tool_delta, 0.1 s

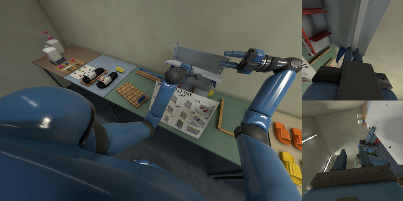R 349 254 454, -91 6 42, 7 100 0, 40. L 241 374 532, 63 34 70, 19 -94 29, 12. Base. Camera 746, 0 79 62, 100 0 0

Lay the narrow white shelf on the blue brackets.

R500500500 L499502526503514498489 B500500500
